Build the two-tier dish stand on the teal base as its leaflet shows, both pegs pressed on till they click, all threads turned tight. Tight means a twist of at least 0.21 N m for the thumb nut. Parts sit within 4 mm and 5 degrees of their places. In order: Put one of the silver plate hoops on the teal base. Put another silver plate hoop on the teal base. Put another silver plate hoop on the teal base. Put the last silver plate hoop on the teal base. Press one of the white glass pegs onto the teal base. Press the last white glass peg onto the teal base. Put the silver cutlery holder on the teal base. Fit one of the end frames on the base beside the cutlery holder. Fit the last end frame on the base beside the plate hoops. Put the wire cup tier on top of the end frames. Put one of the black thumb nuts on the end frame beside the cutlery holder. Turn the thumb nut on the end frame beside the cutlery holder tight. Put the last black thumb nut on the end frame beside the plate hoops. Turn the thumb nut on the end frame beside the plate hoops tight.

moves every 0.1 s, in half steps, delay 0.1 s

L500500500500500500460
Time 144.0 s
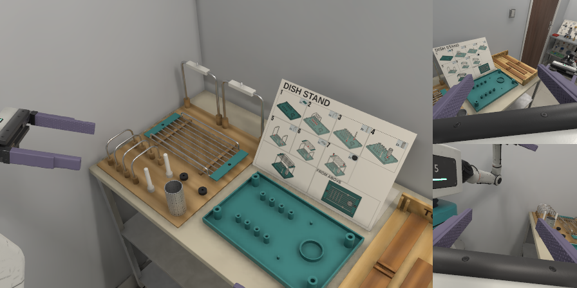C542 R488685337419507558558502581128e505716243 L429633400596529502509478403128e340682417

R503500491 L501504511499498502460
R506500477 L502512526501496503460
R509500455 L505522548501492504500
R514500433 L509534573499486508460
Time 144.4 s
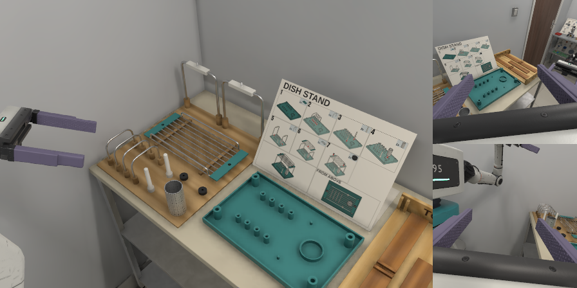C542 R489685333419507558558502581128e505716241 L430634404595530504511479403116e341683417

R518500415 L510544590500482513460
R521500406 L510550596502480513460
R523500402 L509554598502478513460
R521500401 L507558597501478515460
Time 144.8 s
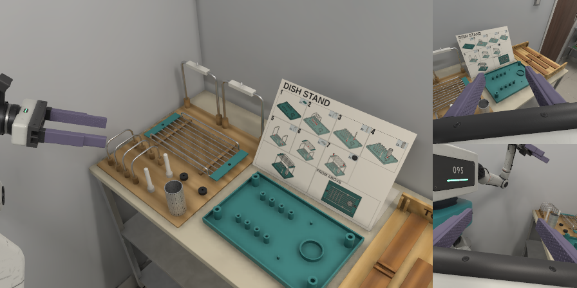C542 R494685314419507558559502581128e503715228 L432644424591538517526480405070e343688417

R521500408 L507562597501478515470
R518500415 L507564597501476515500
R514500433 L506566595501476515500
R509500455 L505568592502476513500
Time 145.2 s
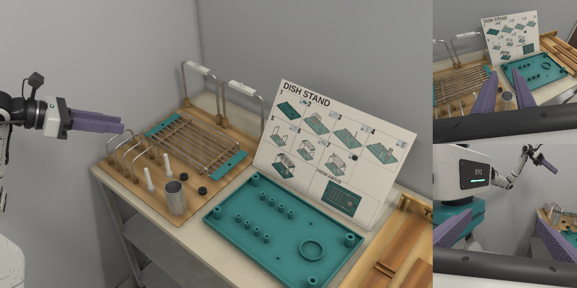C542 R498685294419507558559502581128e499712214 L433658445582548531543484411029e343692416

R506500475 L506570589502476513500
L505574586502478513500
L504576582502480513500
L505580578502482511500
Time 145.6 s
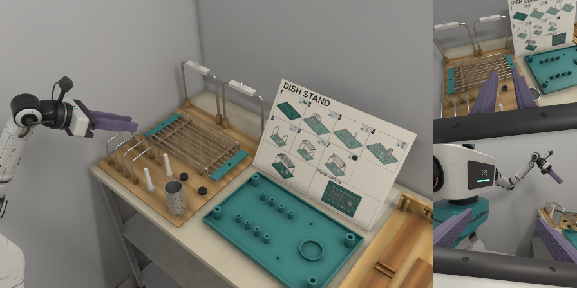C542 R499685290419507558558502581128e498711211 L434675465570556544558490419029e342694415

L505582573503482510500
L504588569501484509500
L503588565501486509500
L505592561502488507500
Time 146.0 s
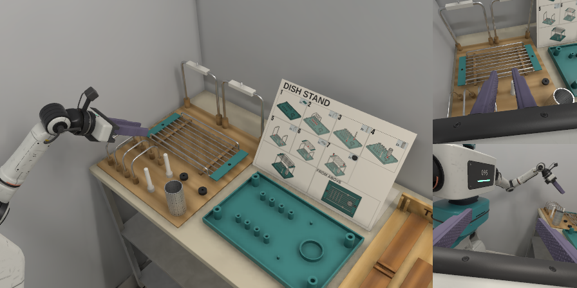C542 R499685290419507558558502581128e498711211 L435693481560561552568495427029e343697414

L505588554501490504500
L505582548501492504500
L504564539503492503500
L502544526501494503500e514520496
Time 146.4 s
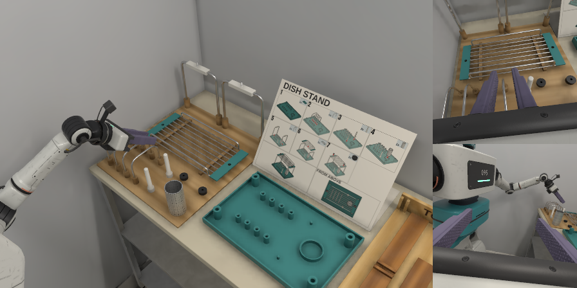C542 R499685290419507558558502581128e498711211 L436713492553564556573499432029e345702414

L500524513
L501508504
hold
hold
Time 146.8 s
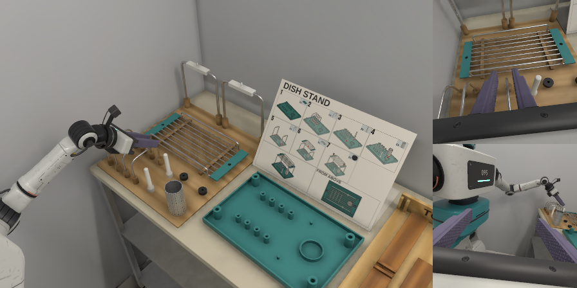C542 R499685290419507558558502581128e498711211 L436717495552564557574500433029e347704413

L503514503
L506528506
L508542507
L510550508
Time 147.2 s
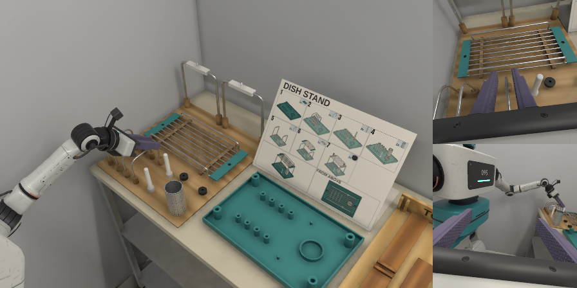C542 R499685290419507558558502581128e498711211 L437721496552564557574500433029e348706413

L508546507
L506534508
L503522505
L502510501
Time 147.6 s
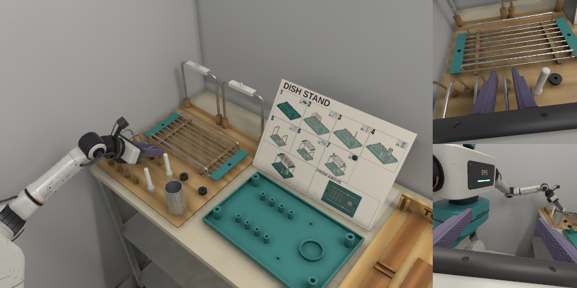C542 R499685290419507558558502581128e498711211 L438730497552564557574500433029e349709411

L500504500
hold
L500500500500500500471
hold
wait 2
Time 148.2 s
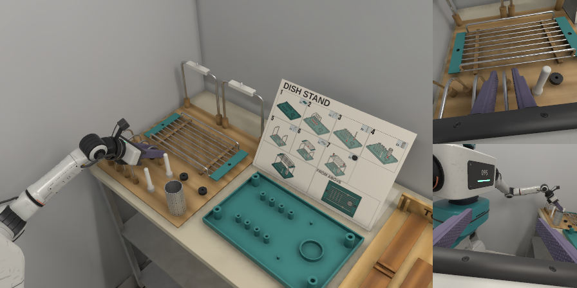C542 R499685290419507558558502581128e498711211 L438731497552564557574500433029e349710411

hold
hold
L500498500
L500486500
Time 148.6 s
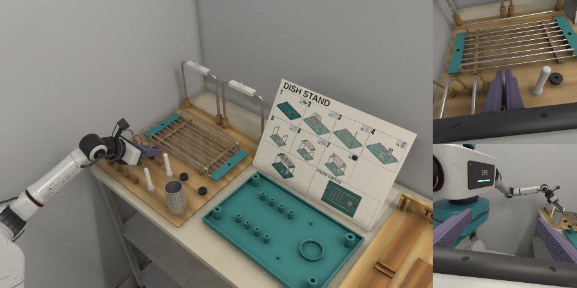C542 R499685290419507558558502581128e498711211 L438731497552564557574500433006e349710411

L500470500
L500460500
L500454500
L503448499
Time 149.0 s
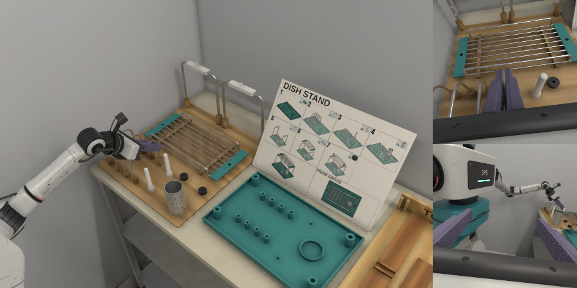C542 R499685290419507558558502581128e498711211 L438725497552564557574500433006e350708412

L506444496
L508436494
L511432493500502500500
L508442494
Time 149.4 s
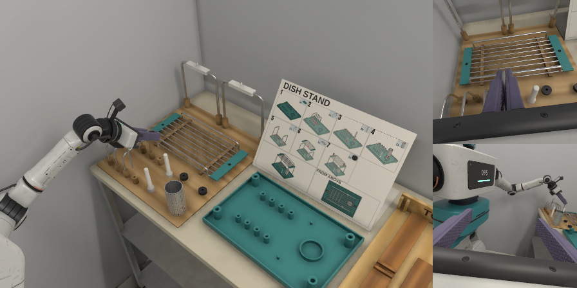C542 R499685290419507558558502581128e498711211 L440711497552564557574500433006e352703416

L505462497e516492508
L502482501
L502496501
hold
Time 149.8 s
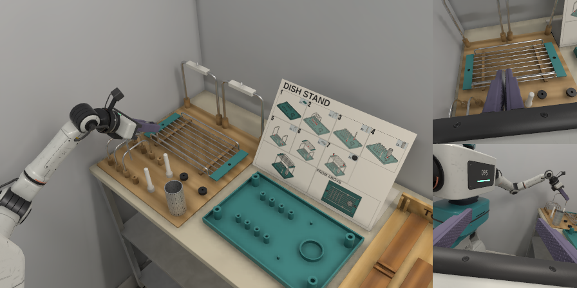C542 R499685290419507558558502581128e498711211 L441704496552564557574500433006e355700418

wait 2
L511494491
L527488482
L548482470
L566478461
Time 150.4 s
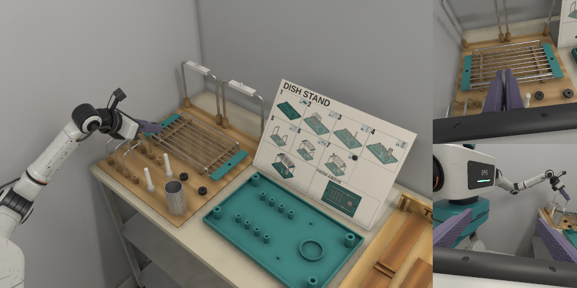C542 R499685290419507558558502581128e498711211 L443703494552564557574500433006e357700418

L577474454
L583476448
L586478447500502500500
L586482447
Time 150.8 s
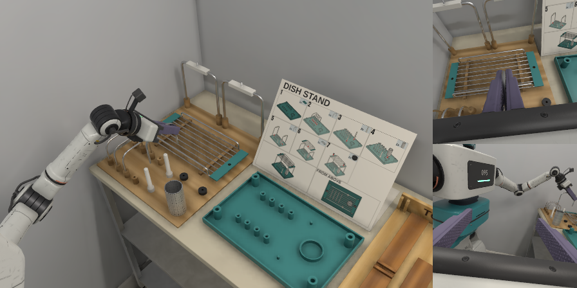C542 R499685290419507558558502581128e498711211 L460698484552564557574500433006e371700420

L586486445
L586490445501502498500e578502486
L586494445
L588498445e568486487
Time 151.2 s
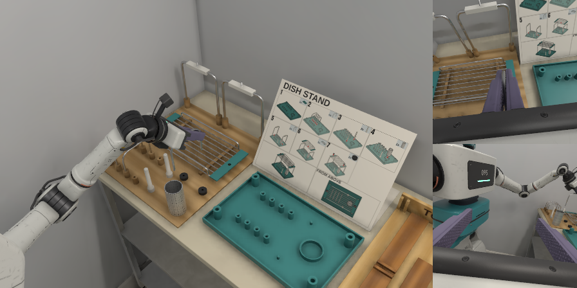C542 R499685290419507558558502581128e498711211 L479695472553564556573500432006e388699419

L588500445500502500500e558474490
L586504447e552470490
L586512447e550466489
L586520445e546466488
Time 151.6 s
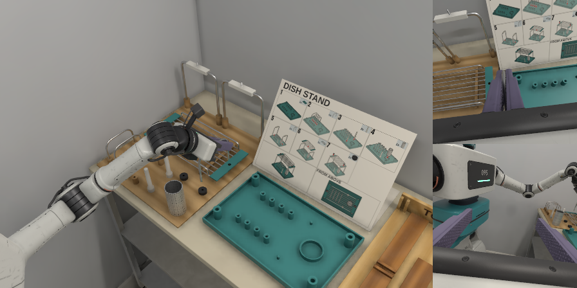C542 R499685290419507558558502581128e498711211 L499695461553564556573500431006e402694416

L584526446e548472483
L581534449500502500500e546478477
L578542450e544478475
L575550452e549486468
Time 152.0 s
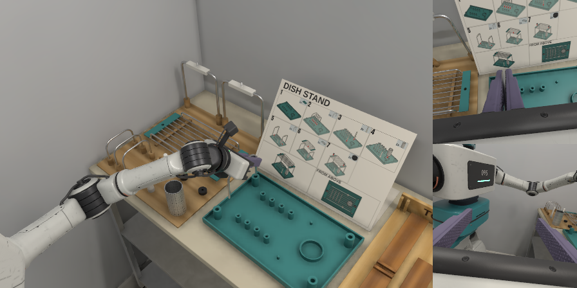C542 R499685290419507558558502581128e498711211 L518701449553564556572500431006e413688412

L570556454e545488467
L567560457501502498500e543488466
L554556465e538492469
L539550473498502499500
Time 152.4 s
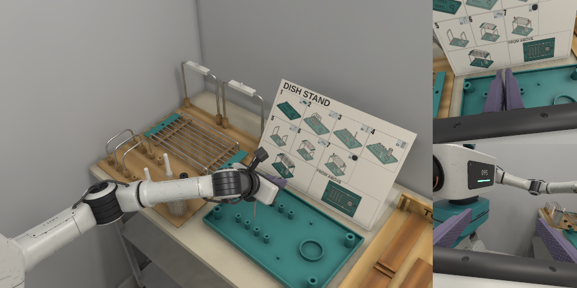C542 R499686290419507558558502581128e498711211 L534713439553563556572501431006e424684404

L522538484
L511530493
L503518499
hold
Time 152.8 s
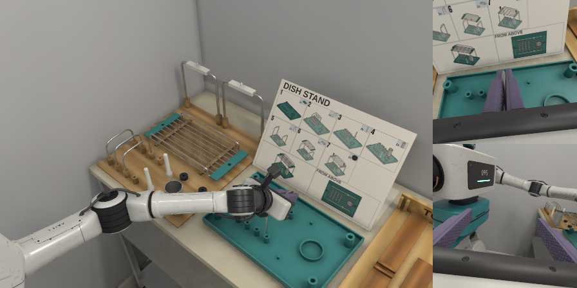C542 R499685290419507558558502581128e498711211 L540721436554563556572500430006e429685400

hold
hold
hold
L500504500
L500510500
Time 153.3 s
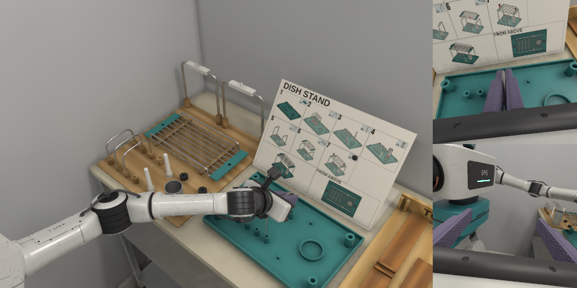C542 R499685290419507558558502581128e498711211 L540722435554563555572500430006e429686400

L500512500
L500510500
L500510500
L500512500
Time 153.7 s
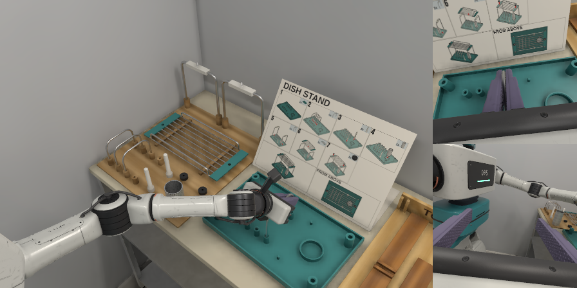C542 R499685290419507558558502581128e498711211 L540725435554564555572500430006e429687400

L500514500
L500512500
L500510500
L500510500
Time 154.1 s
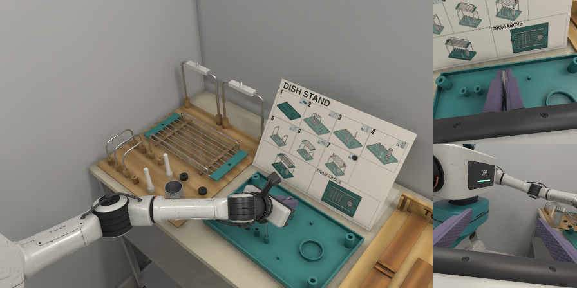C542 R499685290419507558558502581128e498711211 L540727435554563555572500430006e428688399

L500510500e499494502
L500510500e501490503
L500508500499500502512
hold
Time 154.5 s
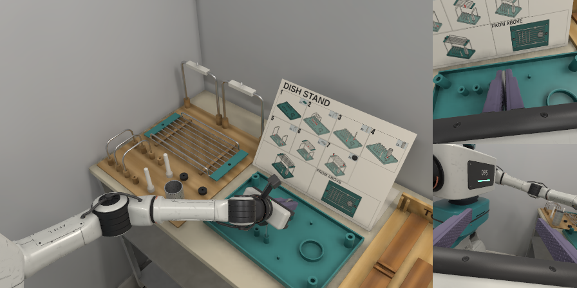C542 R499685290419507558558502581128e498711211 L540730436554564555572500430006e428687399

hold
hold
hold
hold
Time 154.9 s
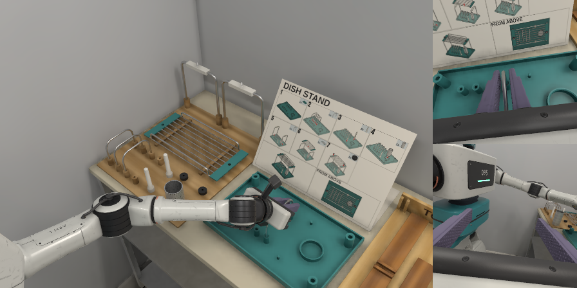C542 R499685290419507558558502581128e498711211 L540730435554564555572500430018e429687399

hold
hold
hold
L497484497
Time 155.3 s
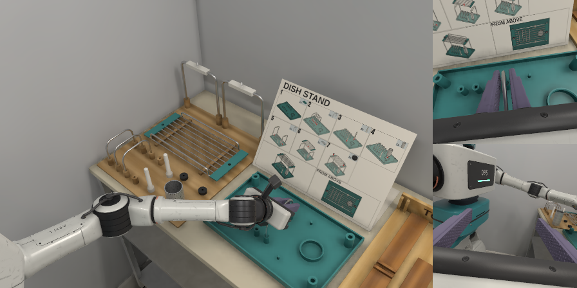C542 R499685290419507558558502581128e498711211 L540730435554564555572500430018e429687399

L494464494
L489440490
L482428490500500500511
L464432507
